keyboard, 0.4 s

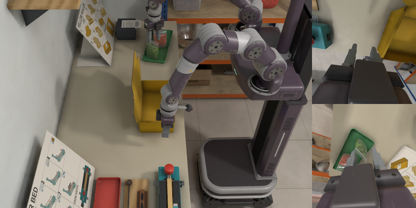R -13 1191 1588, -3 100 -2, -83 -4 -55, 46. L 40 1230 993, -7 100 0, 0 0 100, 42. Base. Camera 1344, 0 73 68, 100 0 0

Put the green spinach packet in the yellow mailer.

R> a3 f1 w28 i1 q16 l1
